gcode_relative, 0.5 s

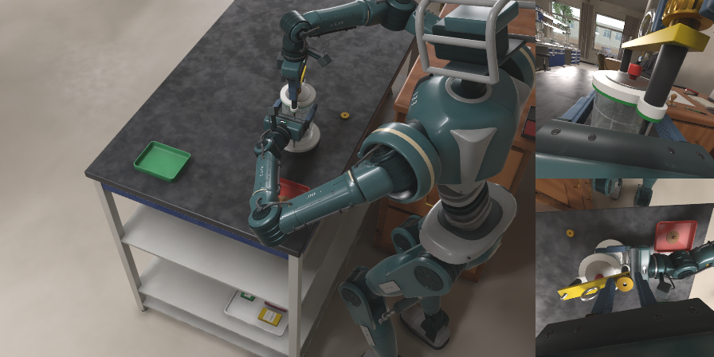R 457 104 253, 0 -1 -100, -48 87 -1, 34. L 490 52 149, 32 -95 2, -95 -32 0, 89. Base. Camera -422 1081 1415, 47 -46 -76, -72 -69 -3

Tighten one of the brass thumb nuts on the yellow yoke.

T1 G91 G1 X0.0 Y0.0 Z0.0 A0.0 B0.0 C0.0 S16.3
T2 G91 G1 X0.0 Y0.0 Z0.0 A0.0 B0.0 C0.0 S80.0
